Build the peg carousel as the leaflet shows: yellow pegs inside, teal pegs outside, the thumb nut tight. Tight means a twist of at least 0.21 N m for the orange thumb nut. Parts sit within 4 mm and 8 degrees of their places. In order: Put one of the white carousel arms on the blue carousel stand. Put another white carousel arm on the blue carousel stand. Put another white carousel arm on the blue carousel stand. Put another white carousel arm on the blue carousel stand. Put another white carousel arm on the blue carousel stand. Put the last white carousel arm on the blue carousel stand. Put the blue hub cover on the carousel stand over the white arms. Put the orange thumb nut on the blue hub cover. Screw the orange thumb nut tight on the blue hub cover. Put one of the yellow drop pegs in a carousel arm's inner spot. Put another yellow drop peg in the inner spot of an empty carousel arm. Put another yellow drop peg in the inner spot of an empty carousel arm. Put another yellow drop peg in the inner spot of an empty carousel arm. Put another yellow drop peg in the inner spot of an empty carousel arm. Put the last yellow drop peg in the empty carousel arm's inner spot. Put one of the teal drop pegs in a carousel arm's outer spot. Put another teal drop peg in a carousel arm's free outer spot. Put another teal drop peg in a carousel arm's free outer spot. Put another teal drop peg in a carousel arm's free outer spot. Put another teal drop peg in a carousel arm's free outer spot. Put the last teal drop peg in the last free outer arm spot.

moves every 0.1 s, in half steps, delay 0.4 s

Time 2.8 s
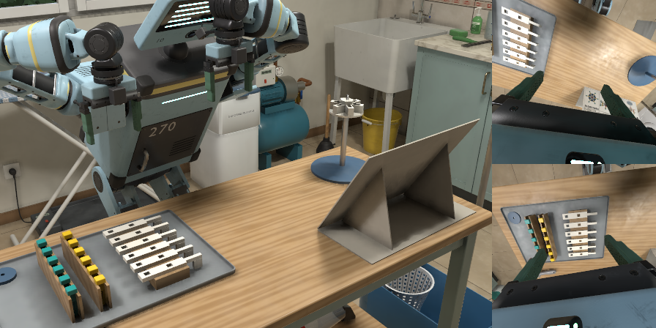C525 R424620540500600501574500567110e349576550 L489606573500600501574500567110e530580632

hold
R500494500 L500494500
R498482501e498486501 L498482501e499498492
R498466501e496470501 L499466503e498490490
R500452500499500498500e497458503 L499452503497500499500e495476493
R501444502e500452506 L498444501e488466496
R501448502e500452506 L498448501e489464498
R498458501498500501500e499454504 L500458500e491466499
R500460500e498454507 L500460500e492462503
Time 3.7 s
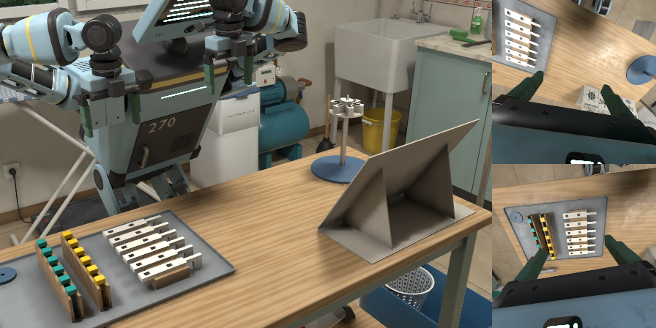C525 R423613540500600501574499567110e348571550 L489599573500600500574500567110e529577631

R500460500e498452507 L500460500e491460503
R500460500e498452507 L501460502e491460505
R500462500e498450507 L500462500e491462505
R502470499e500450506 L501468497e491464505
R501482497503500501500e501454504 L503482497e494472507
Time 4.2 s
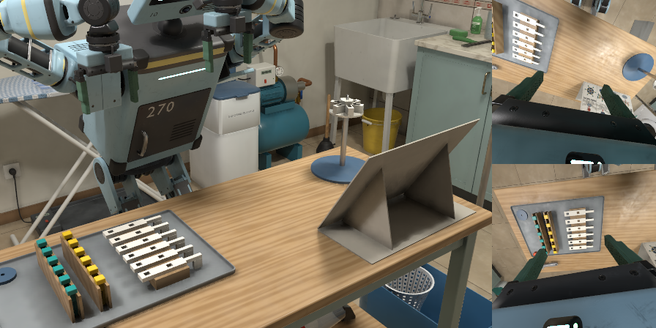C525 R423599540500600500574500567110e348558552 L489585574500600500574500567110e527567631

R503496497e504476499 L503498497503500501500e499488503
L503506497
hold
hold
hold
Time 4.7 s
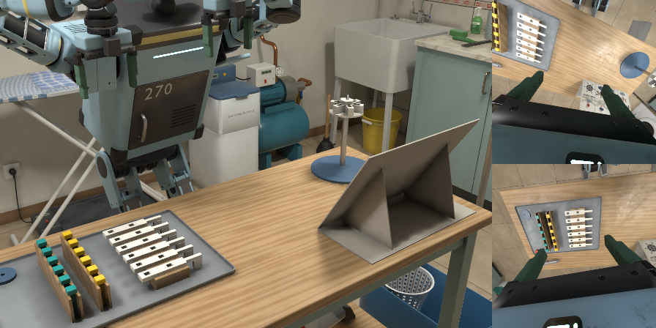C525 R424594540500600501574500567110e349546554 L489580573500600501574500567110e525559632

L499498503
B501503505
B502509513
B504516522
B505522530
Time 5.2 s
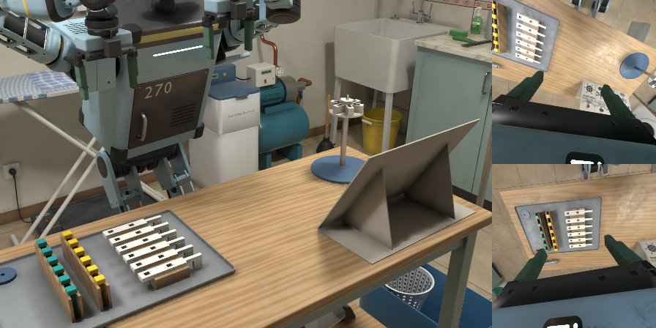C525 R424594540500600501574500567110e349547553 L489580573500600501574500567110e525559632

B506527538
B506531543
B506534547
B507535549
B507535550
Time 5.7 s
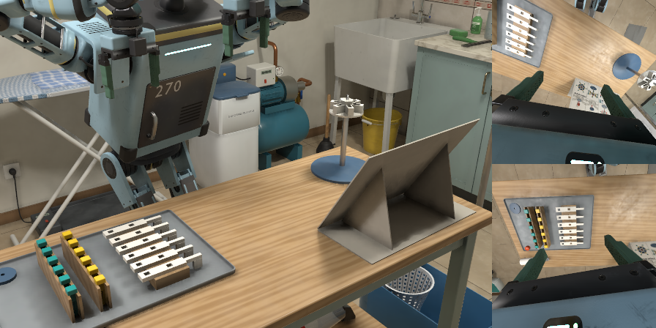C525 R446594545500600501566499575110e367547551 L508581586500600501566500575110e535559646

B507534549
B506532545
B506528540
B505523533
B504518525
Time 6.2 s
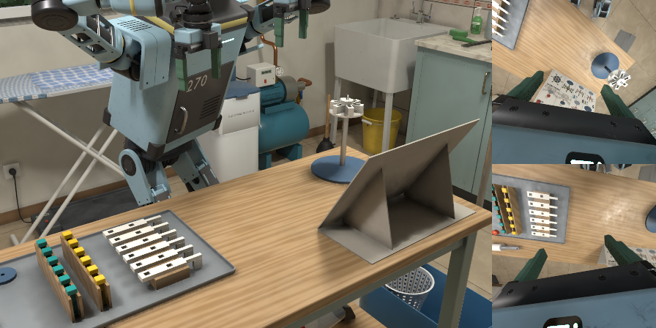C525 R483594562499600501552500586110e404547553 L537581613499600501552500586110e552559676

B503512517
B501505508
hold
hold
hold
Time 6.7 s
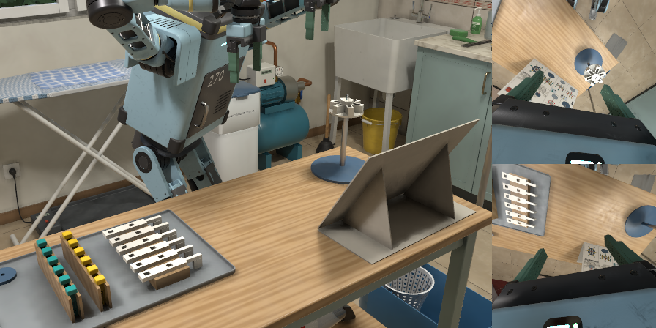C525 R501594573499600501543500590110e426547557 L549580629499600500543500590110e560559697

hold
hold
hold
hold
R490518491500502500500 L504504522500496500500e512492527
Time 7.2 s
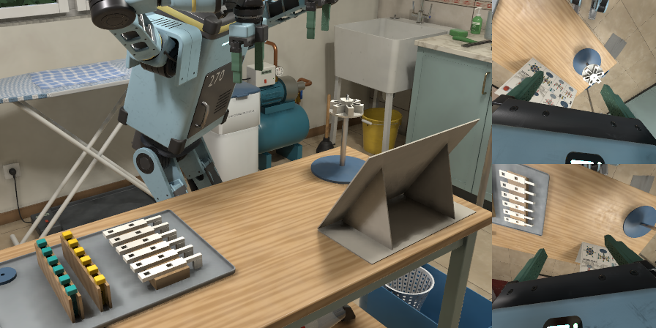C525 R501594573500600501543499590110e426547557 L549580629499600501543500590110e559559697

R483536483500506500500 L510510550500492500500e523478564
R479544482500508500500 L517514581500488500500e530468600
R480540482500510500500 L518518602500484500500e526460623
R480544482500510500500 L520524614500482500500e516460637
R480542482498510501500 L520524618501482502500e512476636
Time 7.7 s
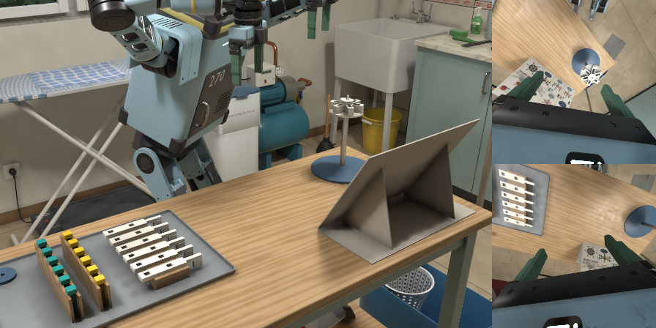C525 R499598571500600501545499590110e425550555 L550582634500600501540499592110e562557703

R480544480498512501500 L517528622501482502500e513504629
R480544480500512500500 L516530620501482502500e511522624
R480544482500512500500 L514532620501480502500e504530622
R480542482500514500500 L512532619500480500500e495534621
R480544482500514500500 L510534620502482499500e488540617
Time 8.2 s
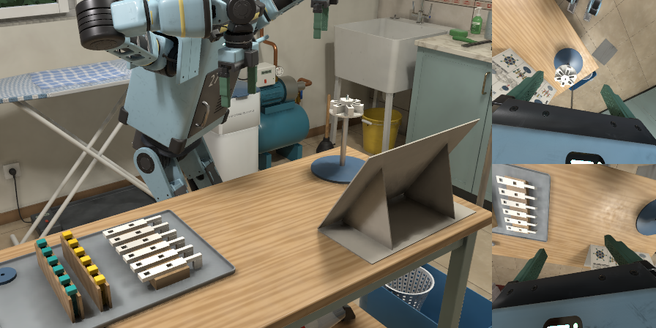C525 R494610566500600500553500585110e419561551 L555588664500600500525500597110e567551738

R480546482498514501500 L510536620502482499500e479548616
R483546483498512501500 L508538621502482499500e468554616
R484546485500512500500 L505538619503482501500e458558613
R484544485500512500500 L503540618501482502500e448566608
R484546485498514501500 L503542618502480499500e438572604
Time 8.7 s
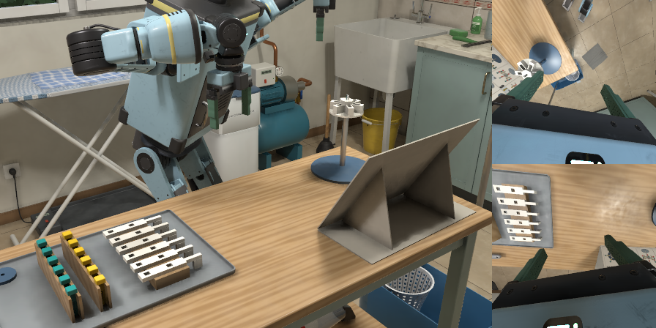C525 R488623561500600500564500577110e413577548 L558598700500600500506500600110e565561771

R485550488499512503500e498588505 L501544619502480499500e424578596
R487550488501510502500e491564510 L499544620502482499500
R488548490500510500500e488544513 L497546618502482499500
R488550490498510501500e483534513 L495548619502482499500
R493550492498508501500e483520511 L491550616502482499500
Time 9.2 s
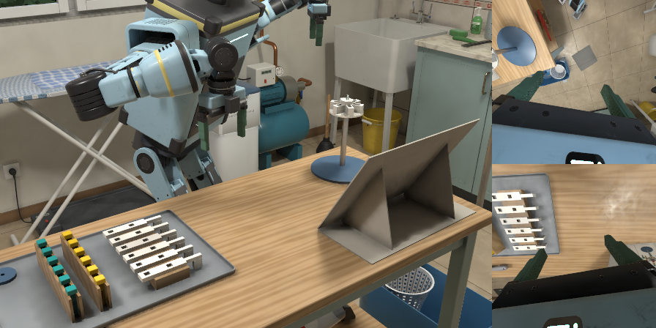C525 R485636557500600500572500569110e412602547 L558610731499600500488500599110e549579800

R496546495500506500500e484508508 L491552616503482501500e372558547
R497528497500504500500 L490552617503482501500e360528536
R497510499 L488552617502482499500e352502527
L486550612501484497500e358478514
L487548603504486499500e382460503
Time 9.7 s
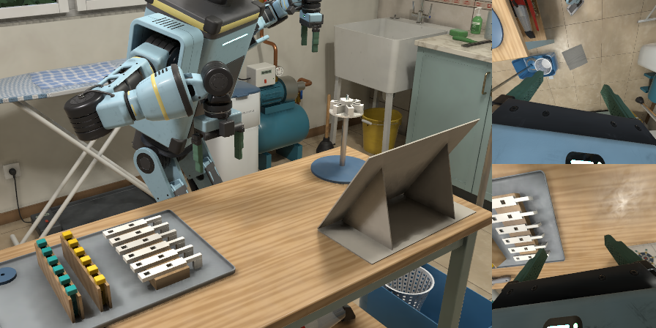C525 R483648555500600500577500564110e408610550 L556622759499600499474500597110e519600818

L490538584504488499500e415458495
L494526560502490499500
R502500499 L497512533
hold
hold
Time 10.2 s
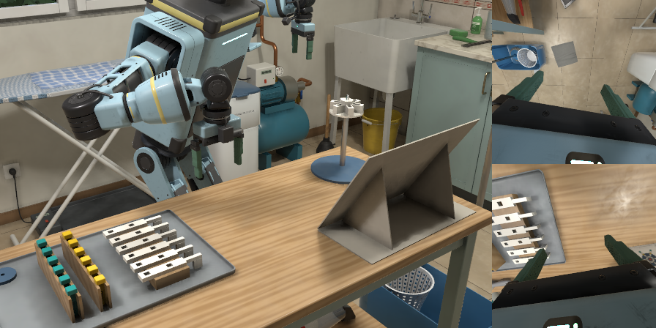C525 R482649555500600500577500563110e407610550 L552635786499600500460500592110e486595821

hold
hold
hold
hold
hold
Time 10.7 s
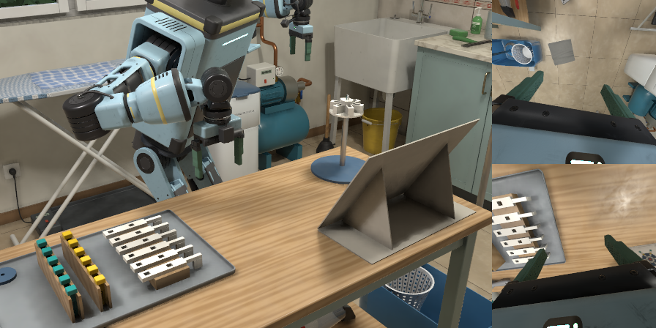C525 R482649555500600500577500563110e407610550 L552636790499600500458499591110e483594821

R501500502498504501500
R503500501498506501500
R504500501500508500500
R505500502500512500500
R505500502498516501500e505496496
R505500502498518501500
R507500502497520499500
R508500504497522499500e507488495
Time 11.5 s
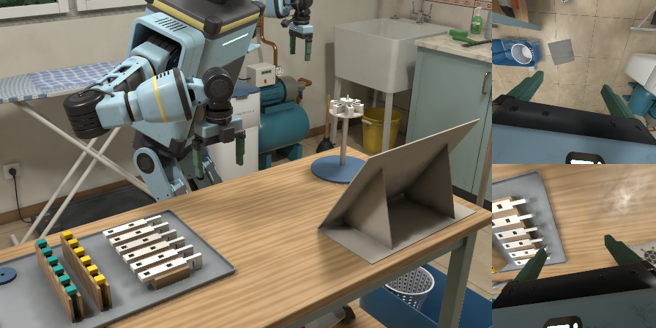C525 R483649555500600500581501558110e408608549 L552636790499600500458499591110e483594821

R506498504496524501500
R505498502496528501500e511484494
R505500502496530499500
R505500502496532499500
R504500501496536499500e509476495
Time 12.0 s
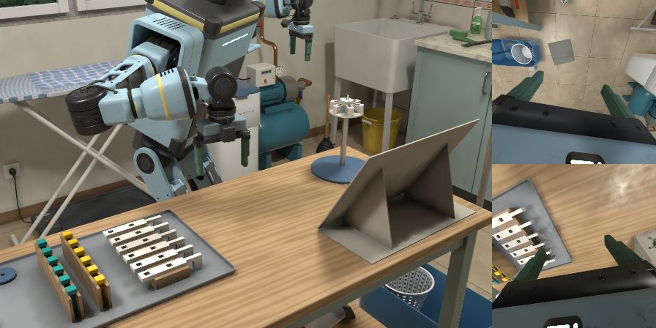C525 R485649556499600497591503541110e410605548 L552636790499600500458499591110e483594821

R502500499496540499500
R499500498495542498500
R499498496493544498500
R497500497493546498500
R493498494493548498500e500480500
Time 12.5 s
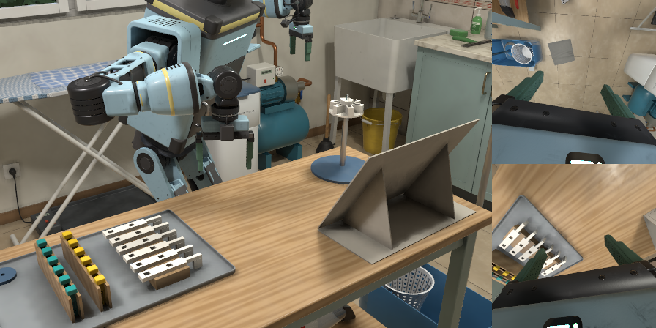C525 R486649556497600493600504505110e412599546 L552637790499600500458499591110e483594821

R491502493492552496500e500486500
R488500490492554496500e494472502 Le500496500
R486500490492556496500e495468504
R483498489490562495500e491466505
R478496487489564493500e486464509
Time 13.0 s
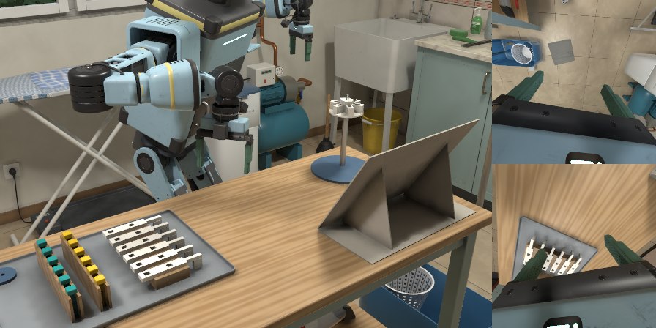C525 R484649555494599488594501465110e412592546 L552636790500600500458500591110e483594821

R476498486491564493500e487466511
R474498486491564493500e481470511
R471502485489566493500e481472511
R469502486488568491500e480472514
R467500486490568489500e475474518
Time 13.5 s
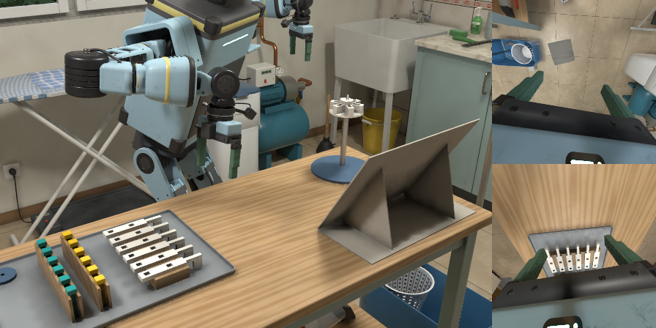C525 R479648552490598484555492417110e409583548 L552636790500600500458500591110e483594821

R465500485490568489500e475472520
R463500486490570489500e473476520
R462502488491572488500e472480521
R461504491491572488500e470486522
R459504492491572488500e468486524
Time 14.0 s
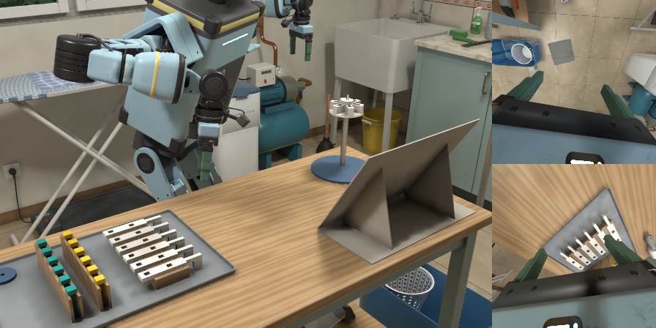C525 R471649548487597481501481402110e403575552 L552637790499600500458499591110e483594821

R459504494493570488500e467488527
R460506495493570488500e469488526
R461508497493570488500e467496525
R462508501493568488500e467498527
R463510503495566487500e468498529
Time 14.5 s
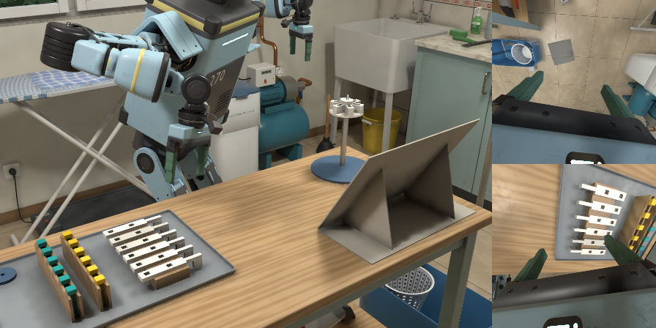C525 R459650545486598483433478429110e395571559 L552637790499600500458500591110e483594821

R465512504498564488500e469502526
R468512505498564488500e469504526
R469514507498562488500e472506527
R472514510498558488500e472506527
R474514512500556489500e475508524
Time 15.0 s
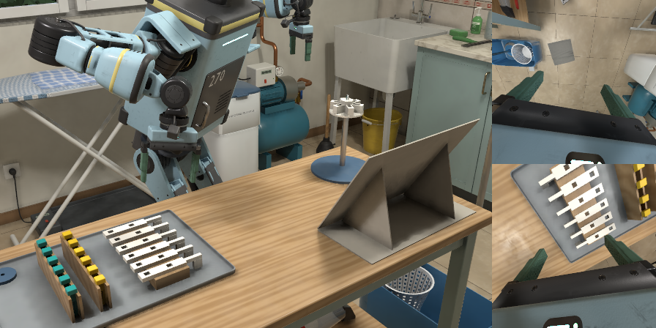C525 R449653546487598488402485484110e386570566 L552636790499600500458500591110e483594821

R477514513501554491500e477510523
R481514511501550491500e479512523
R483514513501546491500e479512523
R483514513504542492500e480510520
R486514514504538492500e483510519
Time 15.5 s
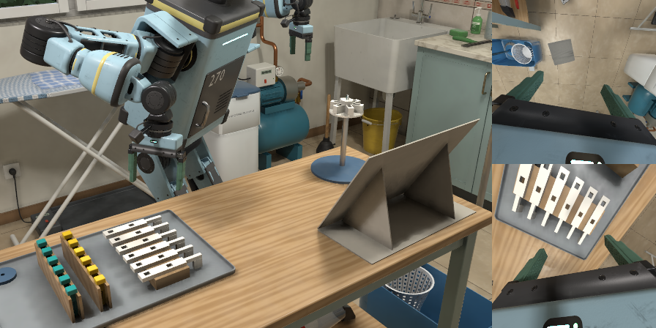C525 R443656549491599492406494533110e379572573 L552637790499600500458499591110e483594821

R490512512502536493500e485510516
R491512512502532495500e488512513
R493510509502528495500e488510513
R495508508502522495500e488508515
R496506508502518495500e491508512
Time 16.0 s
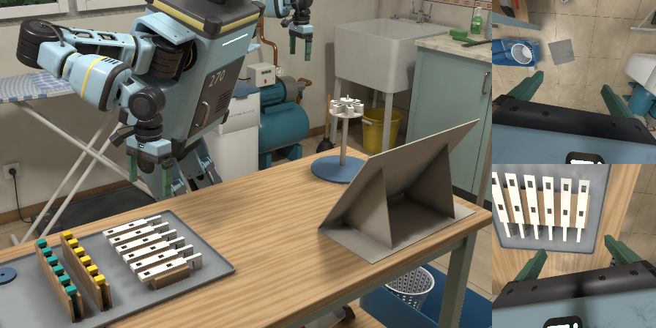C525 R439660552496600497427500568110e374575579 L552636790499600500458500591110e483594821

R496506508503516497500
R497504503502512499500
R499504503502506499500
hold
hold
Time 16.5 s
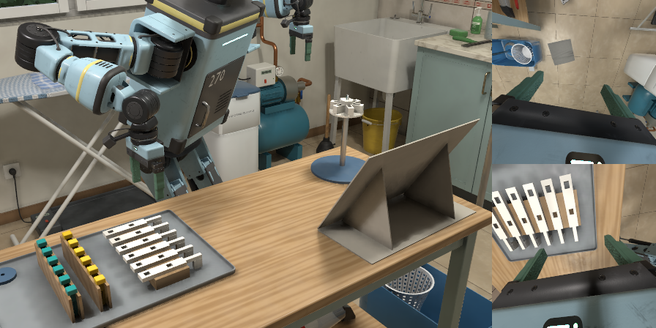C525 R438662554500600500441500581110e371577582 L552636790499600500458500591110e483594821

R500498500500500500470
hold
R498502501500502500460
R498530501500502500460
R499560498500500500460e513516476
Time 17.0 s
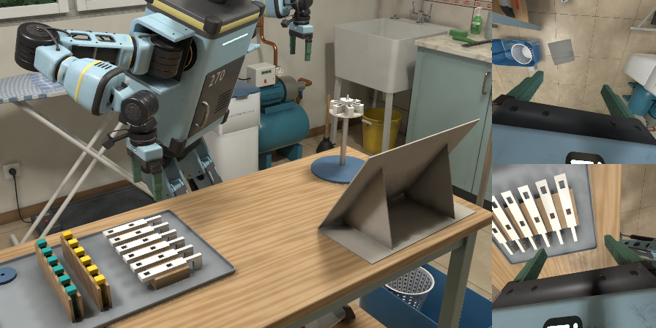C525 R438662555500600500443500582098e371577582 L552636790499600500458500591110e483594821

R499562498500498500467e514520474
R500544500
R500520500498500501500
R501508502
hold
